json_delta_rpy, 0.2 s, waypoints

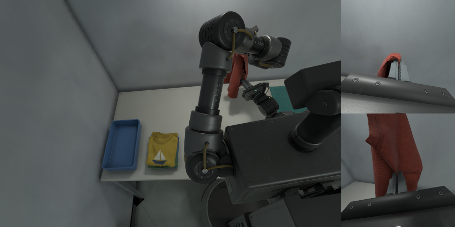R 570 -87 250, 96 28 0, 28 -96 0, 2. L 604 -76 503, 95 -15 -26, -15 -99 0, 4. Base. Camera -120 300 1074, 56 4 -83, -13 -98 -14

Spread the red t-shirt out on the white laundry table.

{"right": {"position": {"x": -0.1, "y": -7.9, "z": 9.7}, "rotation": {"roll": -4.8, "pitch": 2.9, "yaw": 2.4}, "grip": 0.00}, "left": {"position": {"x": 2.8, "y": 15.3, "z": 5.3}, "rotation": {"roll": -3.6, "pitch": 3.1, "yaw": 3.9}, "grip": 0.05}}
